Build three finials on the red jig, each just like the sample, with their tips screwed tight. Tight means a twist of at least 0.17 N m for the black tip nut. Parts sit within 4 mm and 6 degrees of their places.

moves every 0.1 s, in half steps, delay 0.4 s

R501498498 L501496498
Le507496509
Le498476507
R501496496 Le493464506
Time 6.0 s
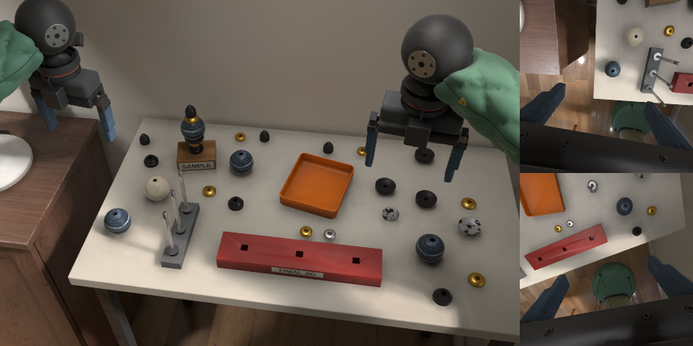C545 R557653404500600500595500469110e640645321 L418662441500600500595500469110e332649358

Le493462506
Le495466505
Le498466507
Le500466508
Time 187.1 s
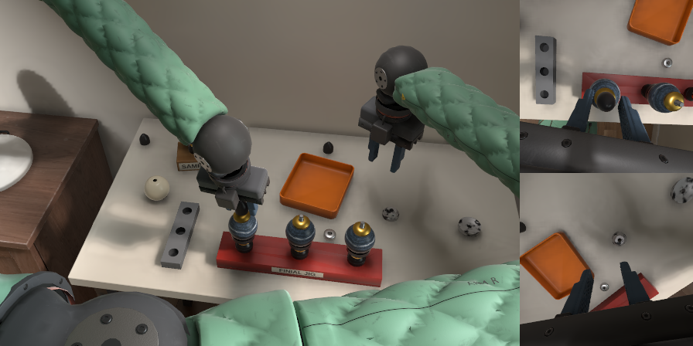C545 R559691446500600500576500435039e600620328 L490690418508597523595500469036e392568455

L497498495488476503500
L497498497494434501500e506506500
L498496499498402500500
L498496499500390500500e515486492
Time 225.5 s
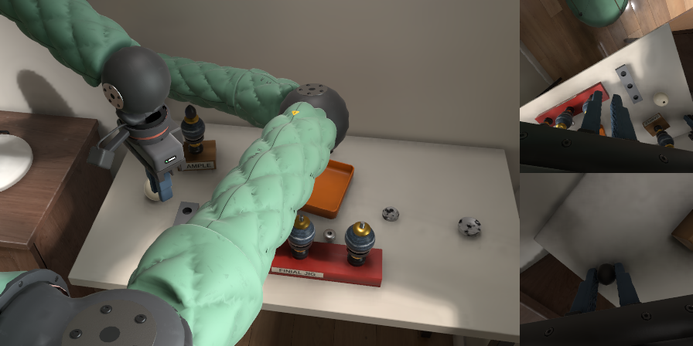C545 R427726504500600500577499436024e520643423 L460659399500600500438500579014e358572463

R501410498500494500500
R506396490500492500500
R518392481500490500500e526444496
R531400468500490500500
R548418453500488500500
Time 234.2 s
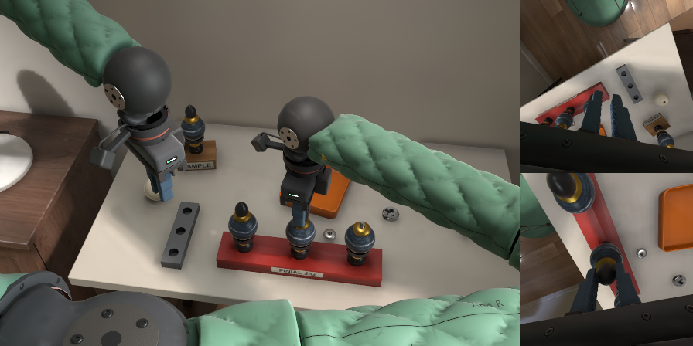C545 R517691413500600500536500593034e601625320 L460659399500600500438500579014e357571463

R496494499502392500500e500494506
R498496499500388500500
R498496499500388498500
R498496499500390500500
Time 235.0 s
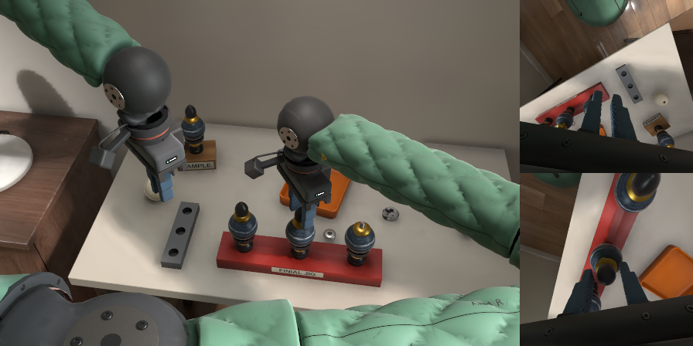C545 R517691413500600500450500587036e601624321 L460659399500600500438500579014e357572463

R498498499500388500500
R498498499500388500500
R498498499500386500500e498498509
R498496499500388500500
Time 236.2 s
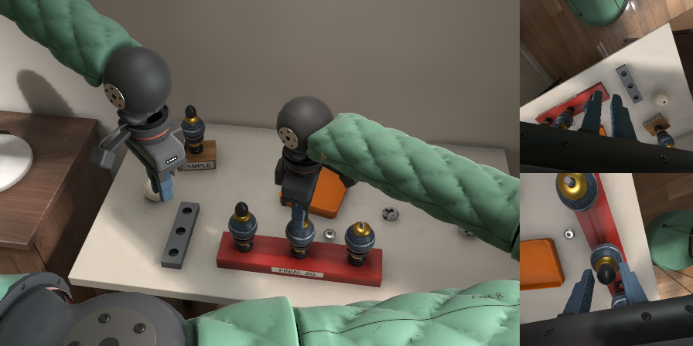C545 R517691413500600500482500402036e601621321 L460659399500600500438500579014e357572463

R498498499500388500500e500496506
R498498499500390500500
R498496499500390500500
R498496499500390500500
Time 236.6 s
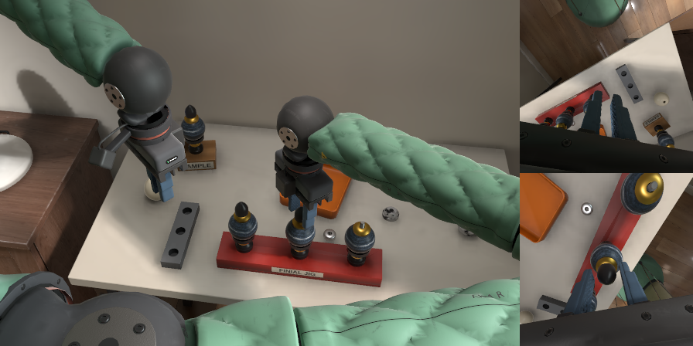C545 R517691413500600500557500418036e601620321 L460659399500600500438500579014e357572463

R498496499500390500500e500496506
R498498499500398500500
R496496499502434500500
hold
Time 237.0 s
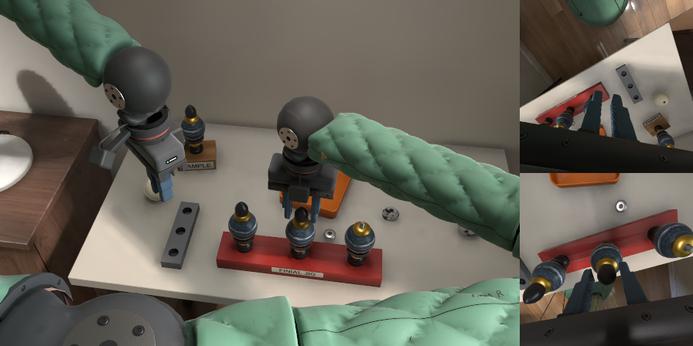C545 R517691413500600500599500486036e601620321 L460659399500600500438500579014e357572463

R498496499
R498498499500500498478
R498498499
hold
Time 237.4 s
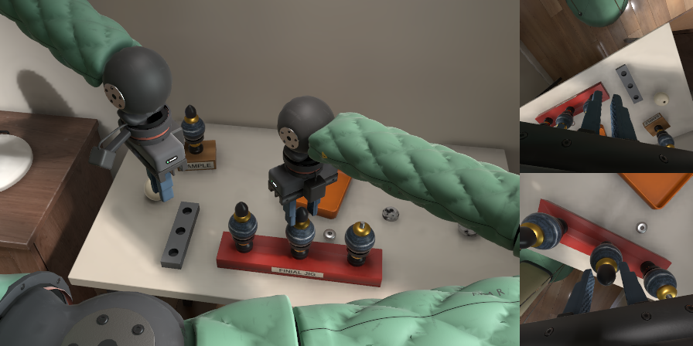C545 R517691413500600500586500551036e601619321 L460659399500600500438500579014e357572463

hold
hold
hold
R498496499500546500500
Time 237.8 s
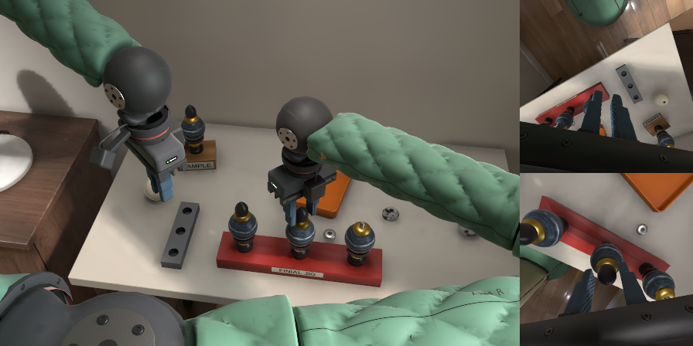C545 R517691413500600500585500553025e601619322 L460659399500600500438500579014e357572463

R498496499500590500500e501500504
R498496499500608500500
R498496499500610500500
R498496499500612500500
R498496499500612500500e499506504
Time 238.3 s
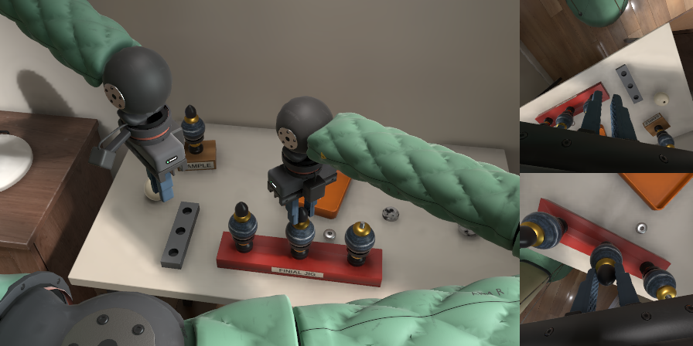C545 R517691413500600500591500542024e601619321 L460659399500600500438500579014e357572463

R498496499500610500500
R496496499500610500500e500502506
R495496497500612500500
R496496499500612500500
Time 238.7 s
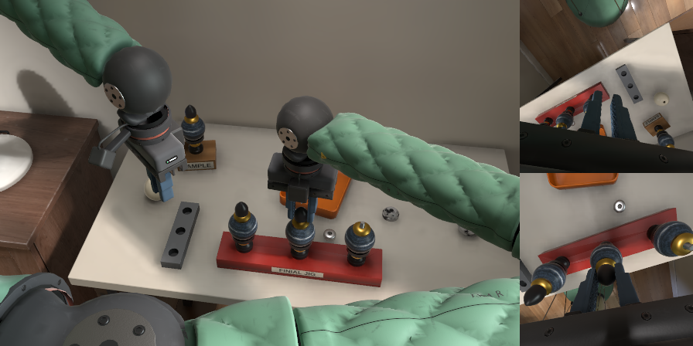C545 R517691413500600500597500474024e601620321 L460659399500600500438500579014e357572463

R498496499502612500500e500502502
R498496499502610500500
R498496499500612500500
R498496499500610500500
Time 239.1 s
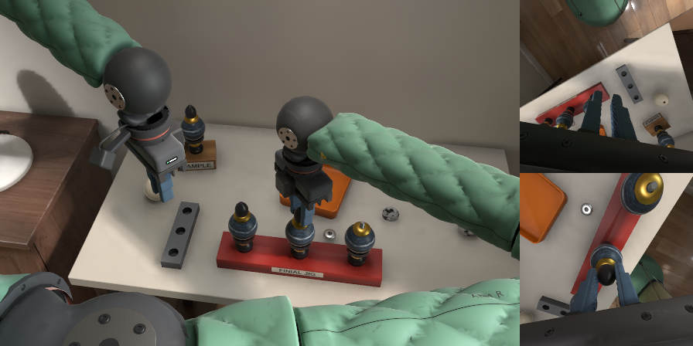C545 R517691413500600500549500413024e601621322 L460659399500600500438500579014e357572463

R498496499502612500500e499506502
R498496499502612500500
R498496499500612500500e499504504
R496496499500610500500
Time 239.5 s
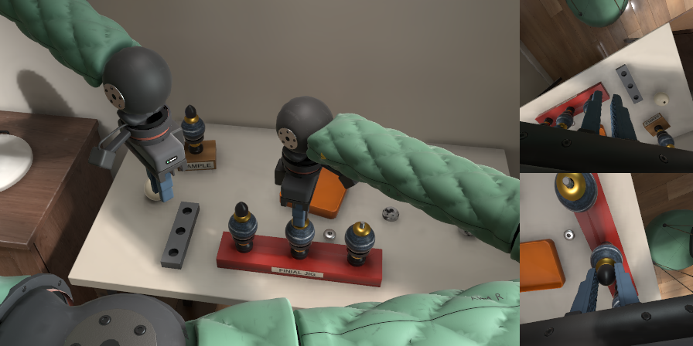C545 R517691413500600500461500408024e601622321 L460659399500600500438500579014e357572463

R496496499500612500500e500502506
R498496499500610500500
R498496499500612500500
R498496499500610500500
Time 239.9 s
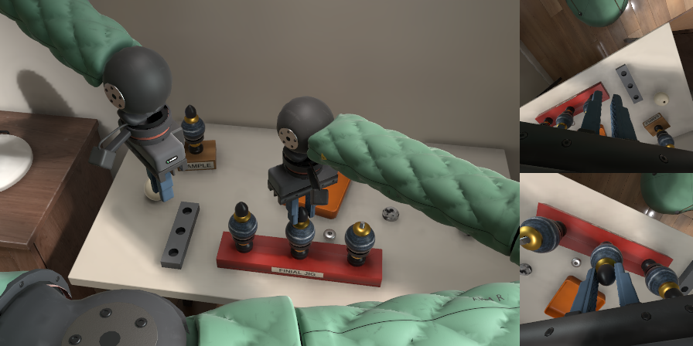C545 R517691413500600500410500456024e601622321 L460659399500600500438500579014e358571463

R498496499500612500500e499506504
R498496499502610500500
R496496499500610500500
R496496499500612500500e501502504
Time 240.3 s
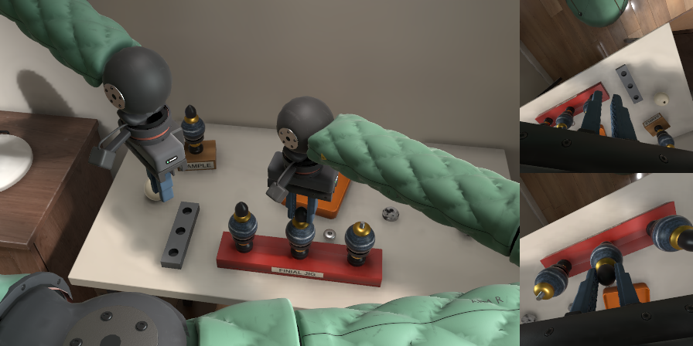C545 R517691413500600500410500543024e601623321 L460659399500600500438500579014e357572463

R498496499500610500500
R498496499500602500514
R498496499500566500512
R498496499500526500500
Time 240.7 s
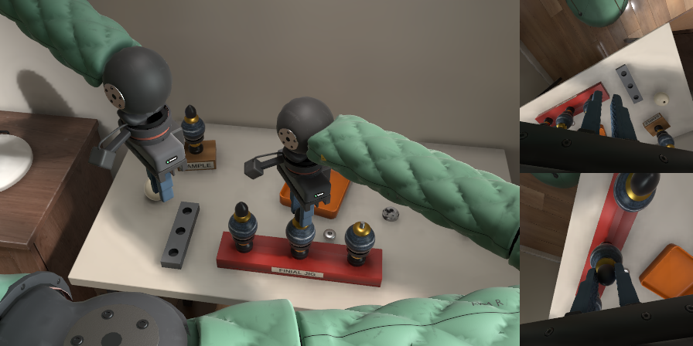C545 R517691413500600500460500592024e601625321 L460659399500600500438500579014e357572463

hold
R498498499502492500500
R498498499502454500500
R498496499500414500500e500494506
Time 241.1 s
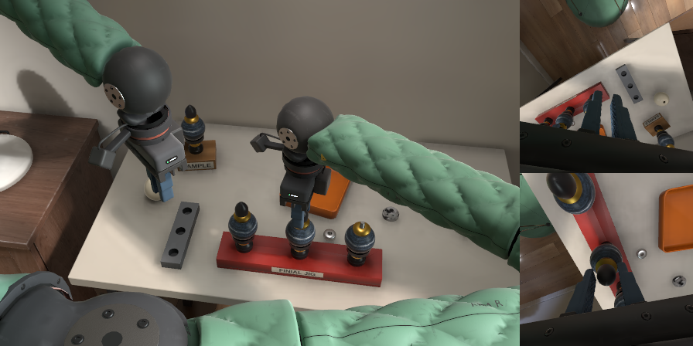C545 R517691413500600500536500593037e601625321 L460659399500600500438500579014e357572463

R498496499500394500500
R498496499500390500500
R497498497500390498500
R498498499500390498500e499496511
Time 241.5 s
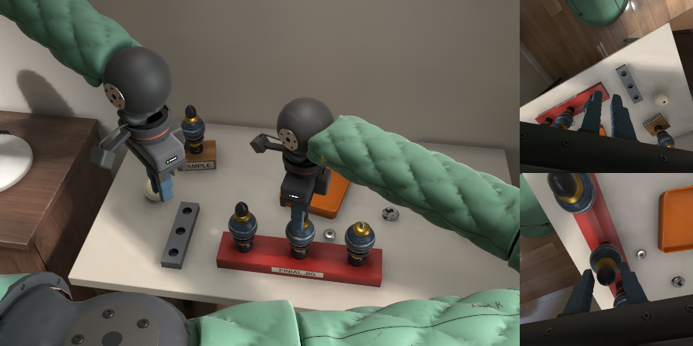C545 R517691413500600500525500597036e601625320 L460659399500600500438500579014e357572463

R496498499500390500500
R496496499500390500500
R498496499500390500500e500494506
R498496499500388500500
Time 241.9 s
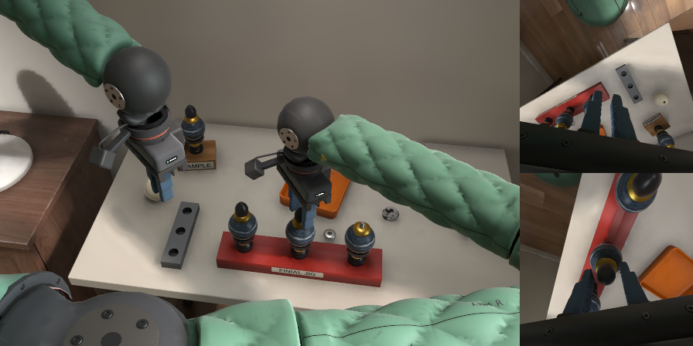C545 R517691413500600500449500586036e601624320 L460659399500600500438500579014e357572463

R498496499500388500500
R498496499500388500500
R498496499500390500500e500494506
R498498499500388500500
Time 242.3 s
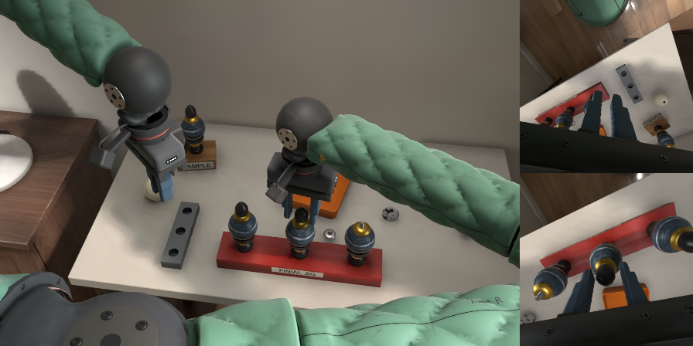C545 R517691413500600500403500523036e601623321 L460659399500600500438500579014e357572463

R498496499500390500500
R498498499500388500500
R498498499500390500500e500496506
R498498499500386500500
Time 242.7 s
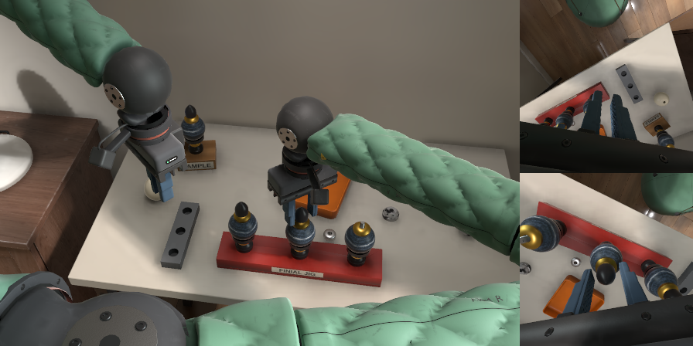C545 R517691413500600500416500445036e601622321 L460659399500600500438500579014e357572463

R498496499500386500500
R498496499500390500500
R498496499500390500500e500494506
R498496499500390500500
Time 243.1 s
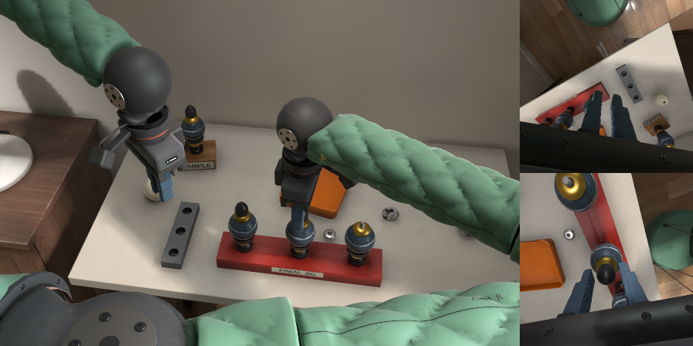C545 R517691413500600500480500402036e601621321 L460659399500600500438500579014e357572463

R498496499500388500500
R498496499500390500500
R498496499500390500500e498494509
R498498499500390498500
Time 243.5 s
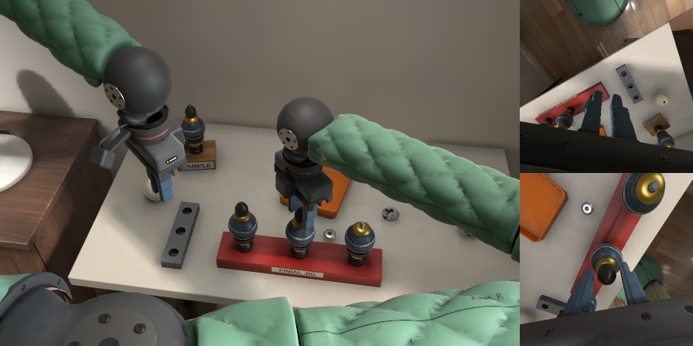C545 R517691413500600500550500413036e601621321 L460659399500600500438500579014e357572463

R498498499500388500500
R496498499500396500500
R498496499500436500500
R498496499500476500500
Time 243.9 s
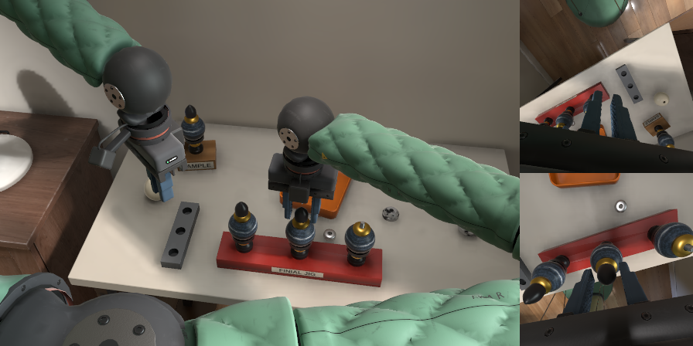C545 R517691413500600500599500486036e601620321 L460659399500600500438500579014e357572463

hold
R498496499502500500478
hold
hold
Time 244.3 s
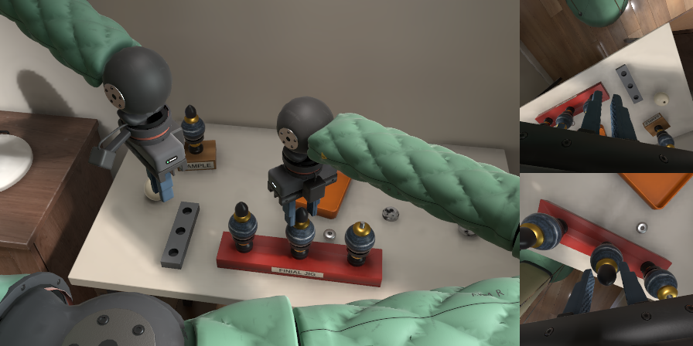C545 R517691413500600500586500551036e601620321 L460659399500600500438500579014e357572463

hold
hold
hold
hold
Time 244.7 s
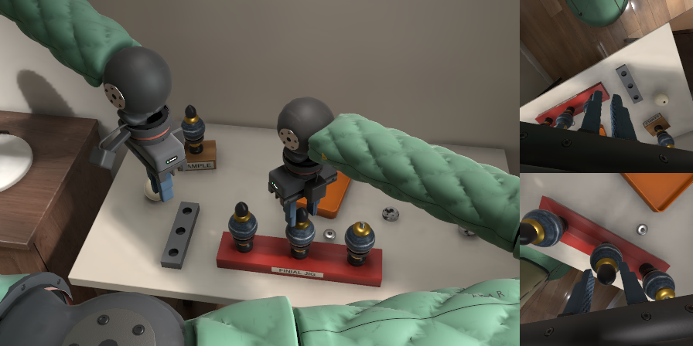C545 R517691413500600500585500553035e602620321 L460659399500600500438500579014e357572463

hold
R498498499500544500500e497494511
R498498499500590500500
R498498499500612500500
R498498499500610500500
R498498499500612500500
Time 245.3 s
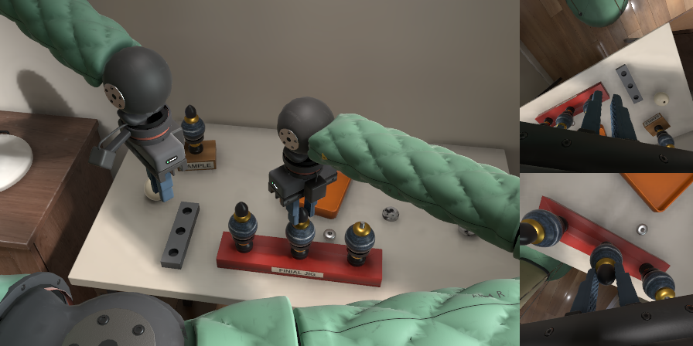C545 R517691413500600501586500551024e602620321 L460659399500600500438500579014e357572463

R496498499500610500500e498506509
R496498499500612500500
R498498499500610500500e501500504
R498498499500612502500
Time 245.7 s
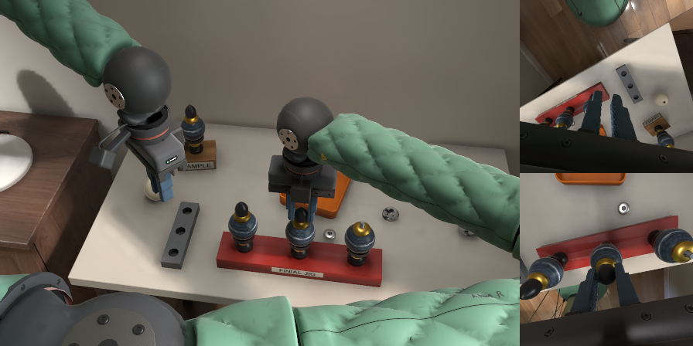C545 R517691413500600500597500475024e601620321 L460659399500600500438500579014e357572463

R498498499500614502500
R496498499500614500500
R496498499500612500500e501502504
R498498499500608500500
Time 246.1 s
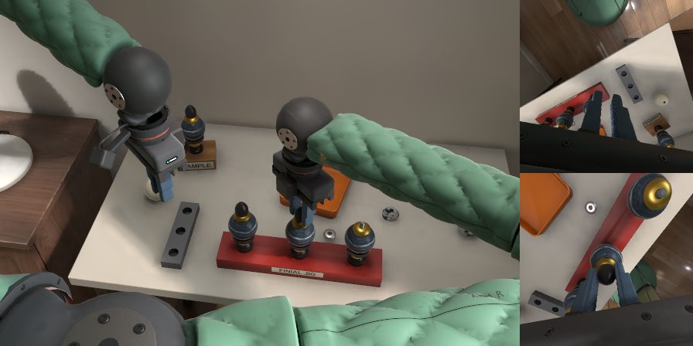C545 R517691413500600500549500413024e601620321 L460659399500600500438500579014e357572463

R498498499502610500500
R498498499502612500500
R498498499500610500500e499506504
R498498499500610500500
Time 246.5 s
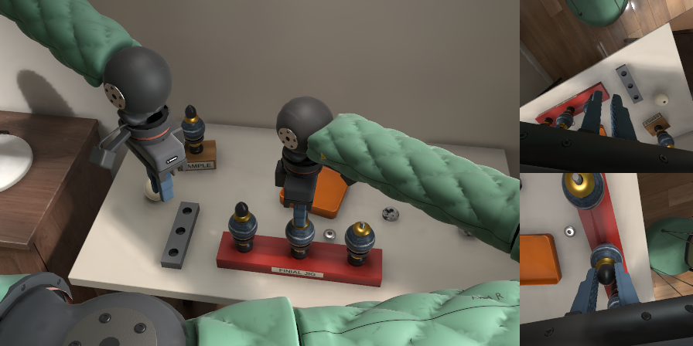C545 R517691413500600500470500405024e601621321 L461659399500600500438500579014e357572463

R496498499500612500500
R496498499500612500500e501504504
R498498499500610500500
R498498499500612500500
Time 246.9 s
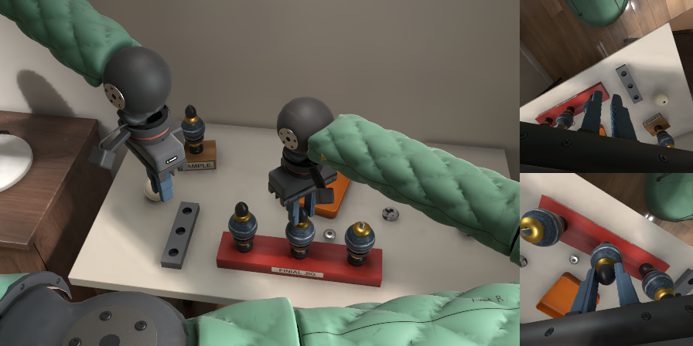C545 R517691413500600500411500455024e601622321 L460659399500600500438500579014e357571463

R498498499500612500500
R498498499500610500500e498504507
R498498499500612500500
R496498499500612500500
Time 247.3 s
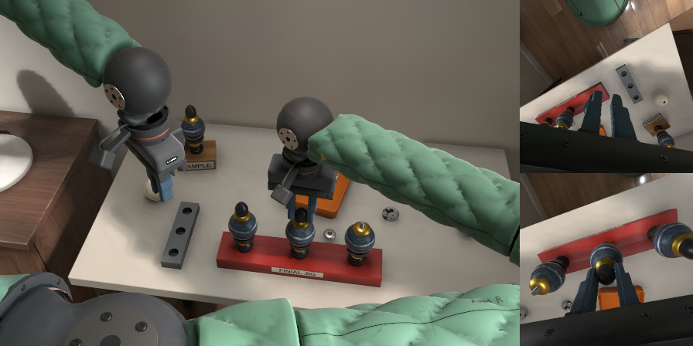C545 R517691413500600500406500534024e601623321 L460659399500600500438500579014e357572463

R496498499500612500500e499508504
R498498499500610500500
R498498499502604500515
R498498499500568500512e501500504
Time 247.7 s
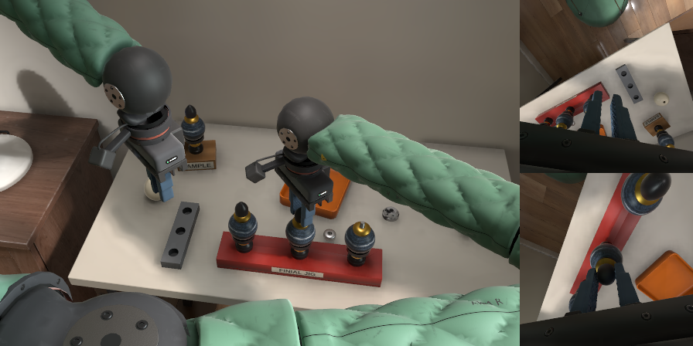C545 R517691413500600500460500592024e601624321 L460659399500600500438500579014e357572463

hold
hold
R498496499502492500500
R498496499502454500500
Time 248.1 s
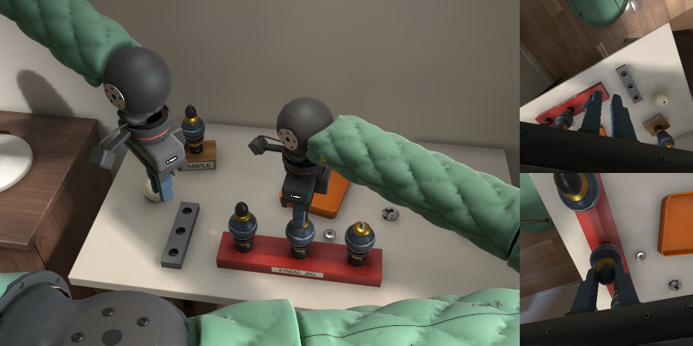C545 R517691413500600500533500594024e601625320 L460659399500600500438500579014e357571463

R498496499500414500500
R498496499500394500500
R498498499500390500500e500494506
R498498499500390498500
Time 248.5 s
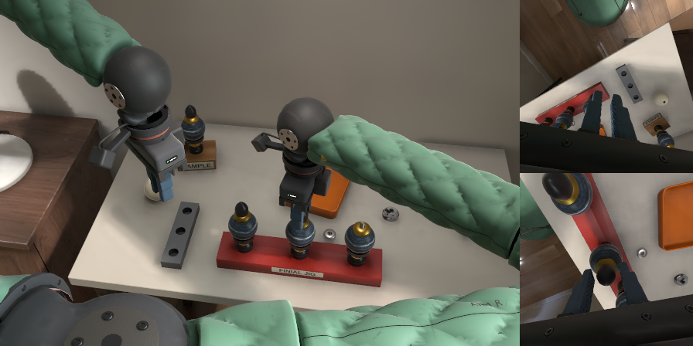C545 R517692413500600500533500595036e601624320 L460659399500600500438500579014e357572463

R496496499500388500500
R495498497500390500500
R498496499502390500500e499496504
R498496499502390500500
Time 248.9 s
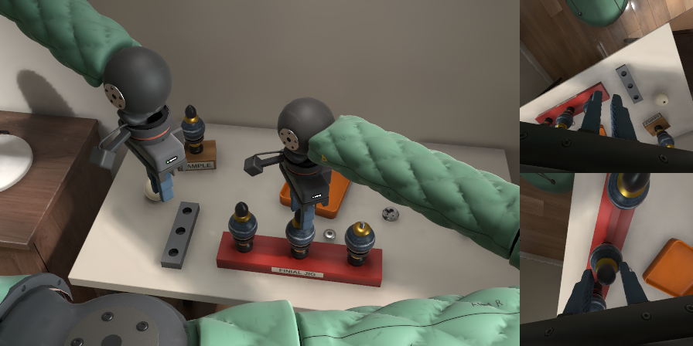C545 R517692413500600500458500591036e601624320 L460659399500600500438500579014e357572463

R498496499500388500500
R498498499500390500500
R498496499500388500500e500494506
R498498499500390500500
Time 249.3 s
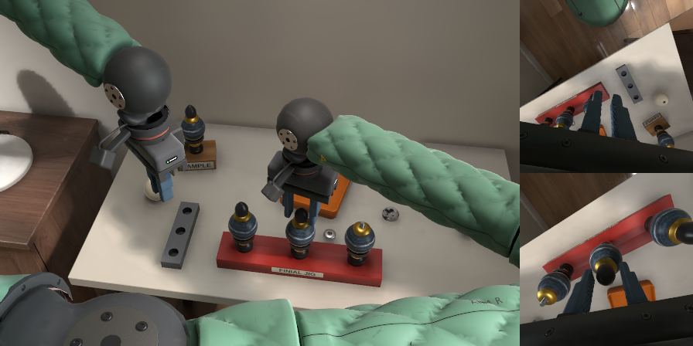C545 R517691413500600500405500532036e601623321 L460659399500600500438500579014e357572463

R498496499500390500500
R498496499500388500500
R498496499500390500500e500494506
R498498499500388500500
